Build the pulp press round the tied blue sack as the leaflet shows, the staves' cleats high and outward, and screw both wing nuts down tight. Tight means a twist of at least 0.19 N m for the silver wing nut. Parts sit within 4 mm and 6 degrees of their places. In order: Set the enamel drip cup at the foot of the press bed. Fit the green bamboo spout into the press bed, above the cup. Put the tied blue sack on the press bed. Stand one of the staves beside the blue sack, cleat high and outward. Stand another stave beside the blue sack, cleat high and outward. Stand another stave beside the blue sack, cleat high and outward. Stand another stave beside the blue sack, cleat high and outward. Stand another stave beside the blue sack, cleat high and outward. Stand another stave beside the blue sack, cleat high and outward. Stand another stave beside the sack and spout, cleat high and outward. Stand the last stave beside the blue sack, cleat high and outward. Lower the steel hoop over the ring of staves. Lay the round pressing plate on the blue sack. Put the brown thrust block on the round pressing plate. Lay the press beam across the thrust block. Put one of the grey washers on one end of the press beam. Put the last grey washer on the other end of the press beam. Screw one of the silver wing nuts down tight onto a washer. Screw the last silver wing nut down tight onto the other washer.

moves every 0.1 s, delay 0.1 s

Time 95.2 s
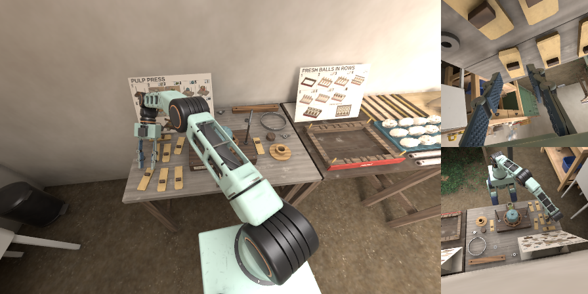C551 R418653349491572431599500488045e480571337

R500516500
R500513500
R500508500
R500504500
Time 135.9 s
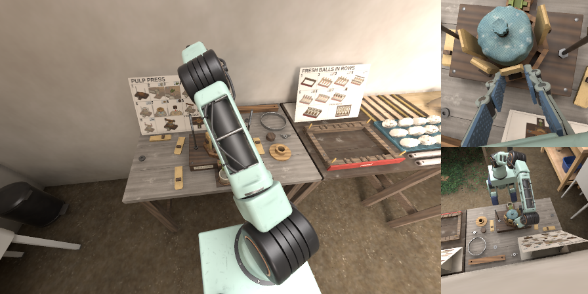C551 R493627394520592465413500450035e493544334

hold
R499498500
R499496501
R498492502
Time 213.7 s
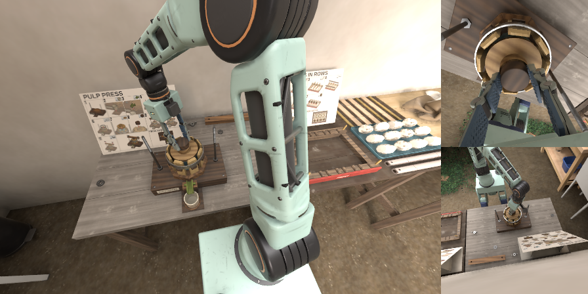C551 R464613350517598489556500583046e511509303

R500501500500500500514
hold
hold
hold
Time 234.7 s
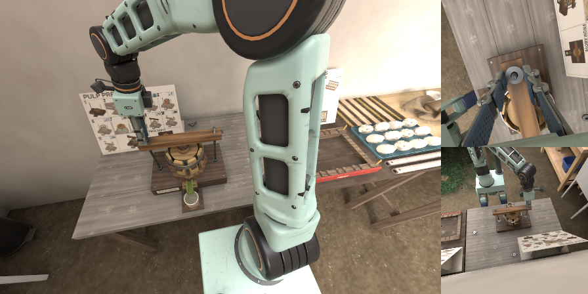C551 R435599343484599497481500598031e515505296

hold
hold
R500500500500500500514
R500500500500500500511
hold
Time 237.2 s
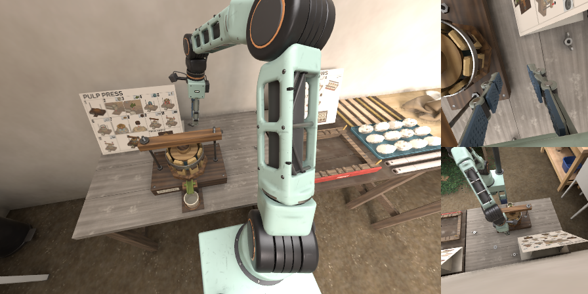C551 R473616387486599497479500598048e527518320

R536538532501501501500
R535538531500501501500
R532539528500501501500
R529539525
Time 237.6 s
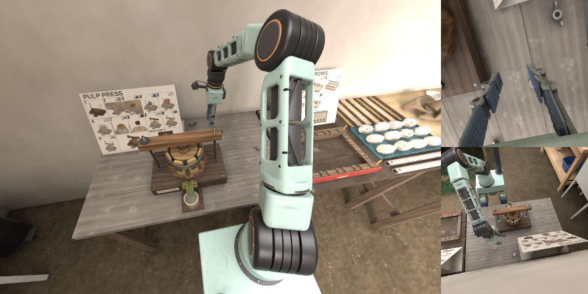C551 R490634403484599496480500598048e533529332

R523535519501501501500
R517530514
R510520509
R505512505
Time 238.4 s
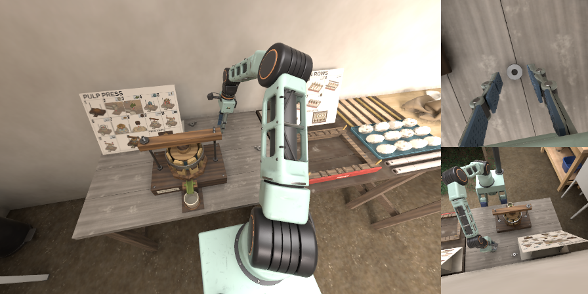C551 R502653413483598497481500598048e538543341

R500502500
R500505500
R501509499
R501512499
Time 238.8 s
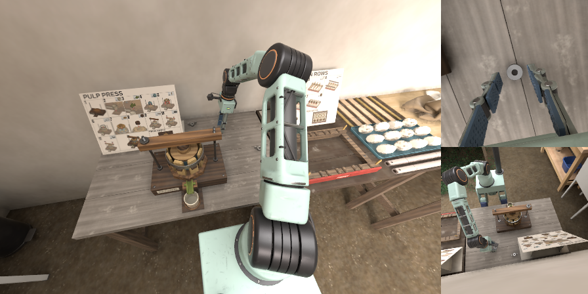C551 R502654413483599497481500598048e538543342

R501512500
R500510500
R500507500
R500505500
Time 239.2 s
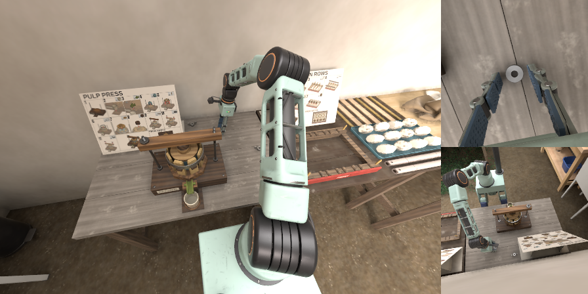C551 R502659413483598497481500598048e538546343

hold
hold
R500500500500500500474
hold
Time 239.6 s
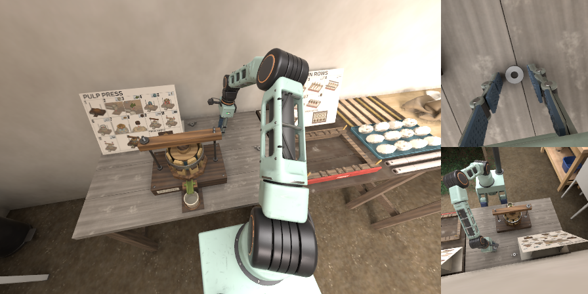C551 R502660413483598497481500598048e538546343

hold
hold
hold
hold
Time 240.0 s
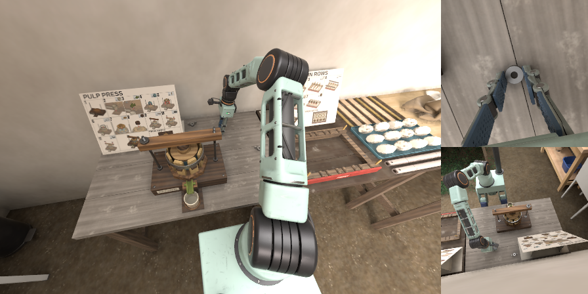C551 R502660413483598497481500598031e538546343

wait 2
R500497500
R500493500
R500486499500499500500
R500479498
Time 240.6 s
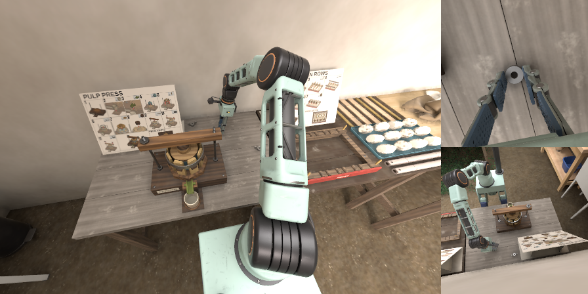C551 R502658413483599497481500598031e538545343

R500471493499498499500
R499463488499495497500
R499458480499492495500
R498456473498489493500
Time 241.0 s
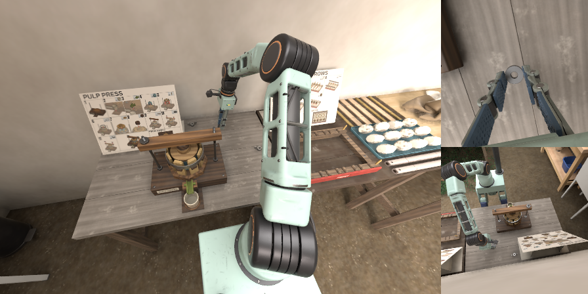C551 R502647410485599496477500597031e538538338

R499454470498487492500
R499452468498486492500
R498451468498486494500
R497449468498486495500
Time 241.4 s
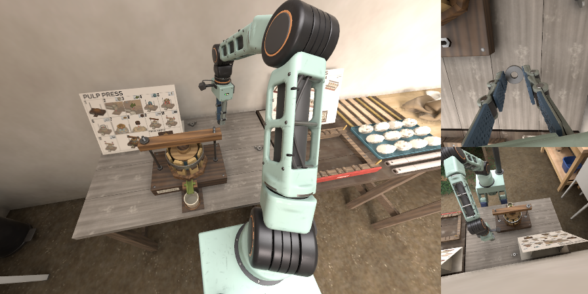C551 R502624396498600493458505591031e534524327

R497450468497486498500
R496453467497485501500
R495455463497485504500
R494458459497485505500
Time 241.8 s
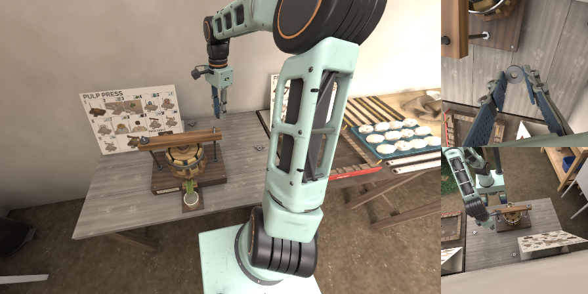C551 R500603382501600491439508579031e533512312

R493462457497484506500
R493469457497485507500
R494482462497487507500
R495493470498489507500
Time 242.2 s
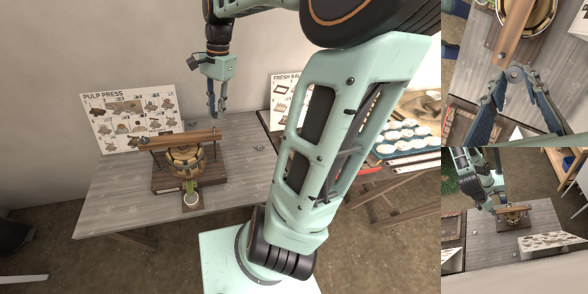C551 R497588363495599489423503564031e533503293

R496504480498493505500
R498510489499496502500
R499511496
R500507499
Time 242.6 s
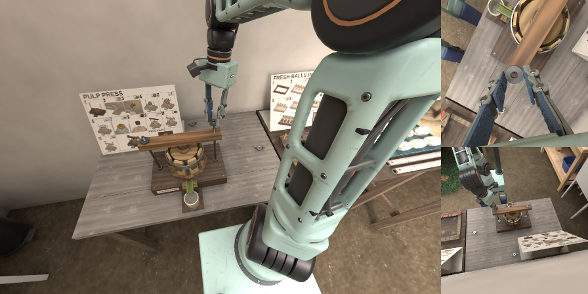C551 R496590356491599486417500556031e532501285

R500504500
hold
hold
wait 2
R501501500499500501500
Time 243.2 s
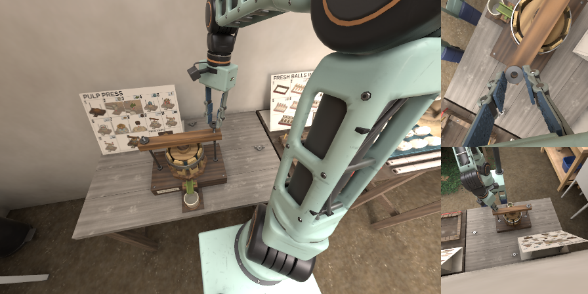C551 R496592355491599486417500556031e532501285

R501504500
R501506501
R500508501
R500510500
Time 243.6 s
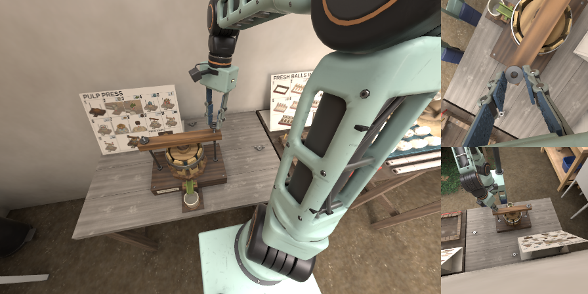C551 R496593356490598485417500556031e533501286

R500513500
R500513500
R500510500
R500506500
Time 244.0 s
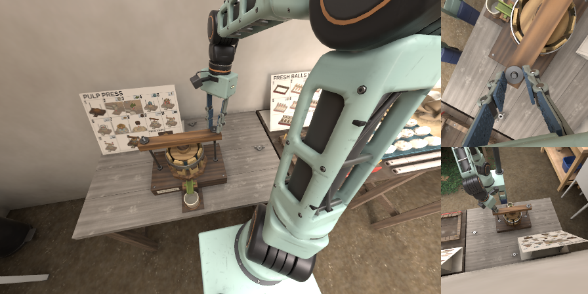C551 R496598356490598485417500556031e533501288

R500503500
hold
hold
hold
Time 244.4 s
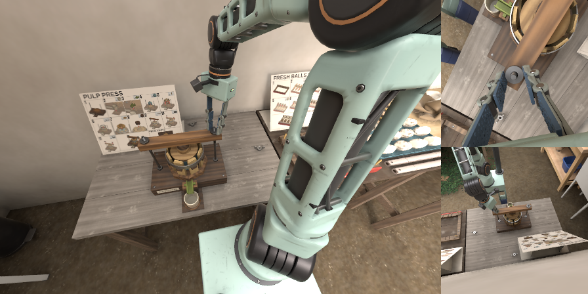C551 R496600356490598485417500556031e533502289

R500500500500500500515
R500500500500500500511
hold
hold
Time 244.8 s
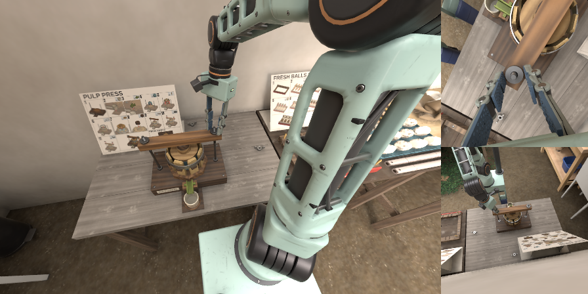C551 R496600356490598485417500556040e533502289

R500499500
R500496500
R500492500
R500485501
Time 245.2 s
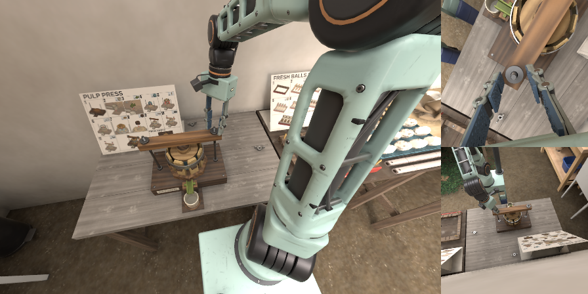C551 R496600356490598485417500556042e533501288

R499479504500501500497
R496478513500504500500
R492482523499506500500
R489493536498509501500
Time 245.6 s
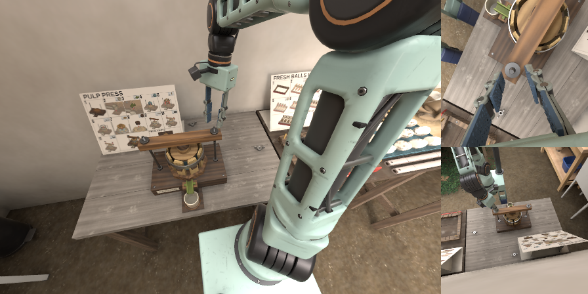C551 R496591358489598486418499558039e533501288

R488505545497512502500
R488519549497515503500
R488530550498515503500
R488537545498514502500
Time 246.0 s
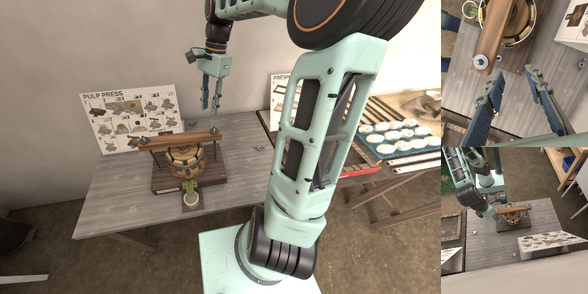C551 R491593376485597484430501571039e535509307

R486542542499513502500
R481544540500512500500
R477543539502510498500
R473542538503509497500
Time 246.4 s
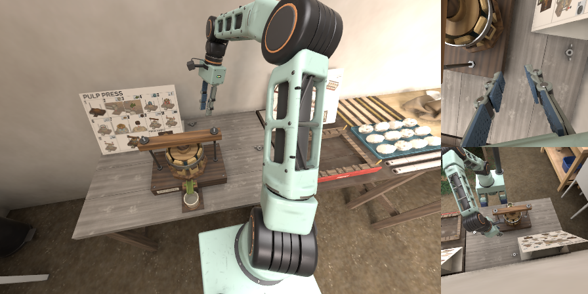C551 R484610394480597484444502583039e532524327

R472541538504508497500
R471541538504508497500
R471540537504508496500
R472540535504507496500
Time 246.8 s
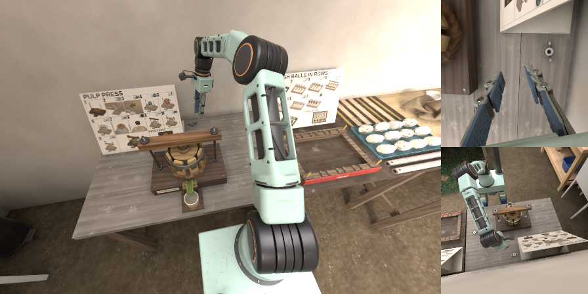C551 R473627411483598489455502589039e521541340

R474538531504506497500
R480534525504505498500
R485528519503503498500
R490520512502502499500
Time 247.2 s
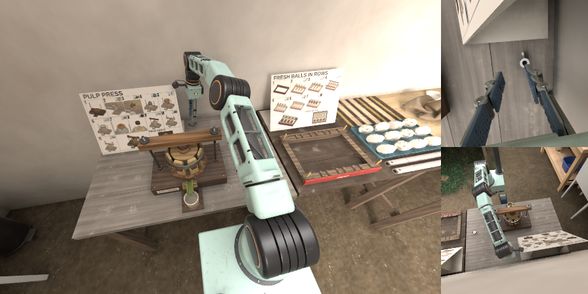C551 R463644424487599494464501593039e507565348

R494513507
R498505504501501500500
hold
hold
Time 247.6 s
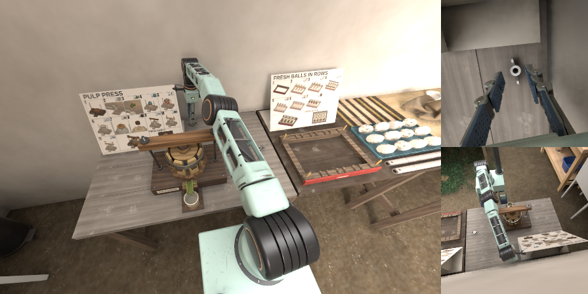C551 R460649427488599495466500594039e501578349

hold
hold
hold
R501502500
R501506500
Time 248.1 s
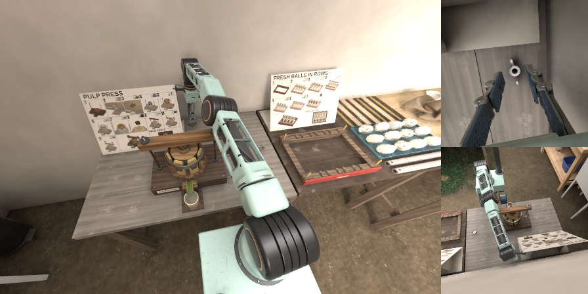C551 R460650427488599496466500594039e501578349

R501511500501501500500
R501516500
R501516500
R500517500
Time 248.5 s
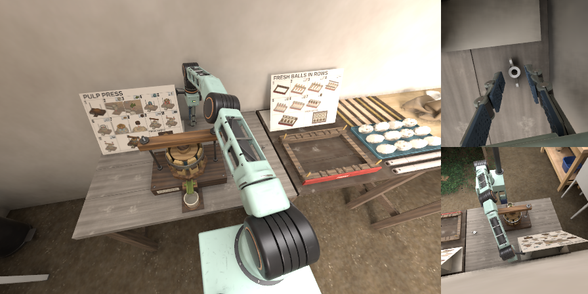C551 R460655427488599497467499594039e502576349

R500512500
R500507500
hold
hold
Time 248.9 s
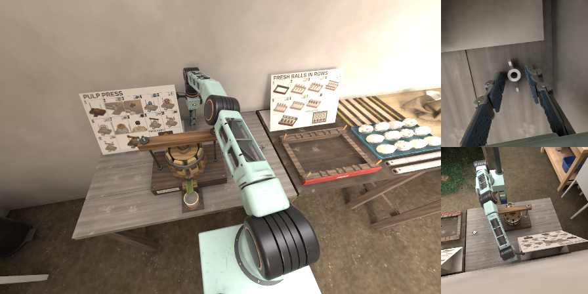C551 R460660427488599497467499594039e503578349

R499499500500500500475
hold
hold
hold
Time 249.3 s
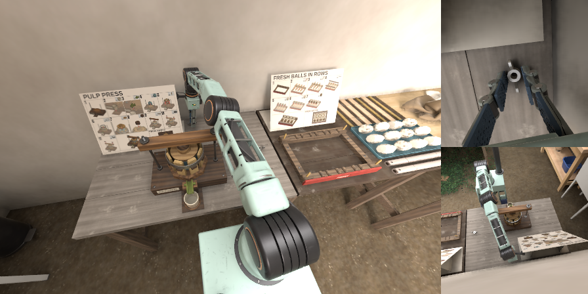C551 R460659427488599497467499594023e502579349

hold
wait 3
R500497500
R501493500
R502486499
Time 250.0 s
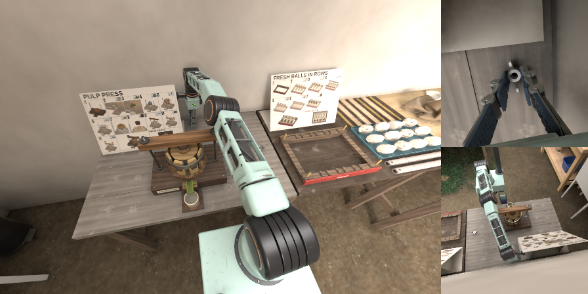C551 R460659427488599497467499594022e502578349

R503479496500499500500
R508471492499497499500
R514467486499496499500
R521464479499493499500
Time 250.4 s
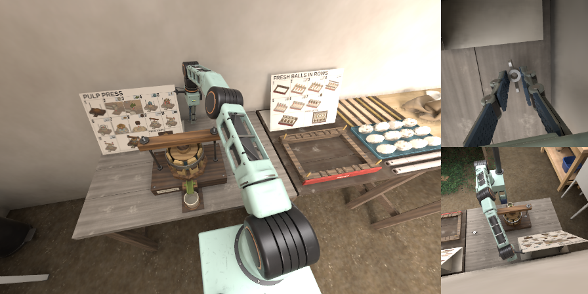C551 R462651425489599496465500594022e505569348

R526461471499491498500
R528461467498489498500
R528460464498487497500
R525460463500484497500e523454473
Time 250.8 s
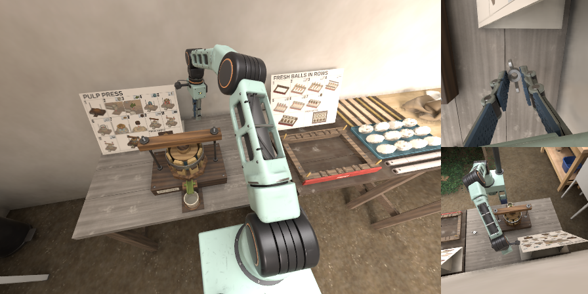C551 R472634414492600495453501588022e516544341

R521458463501482496500
R516456462501481496500
R510457461501481497500
R509457459501481498500
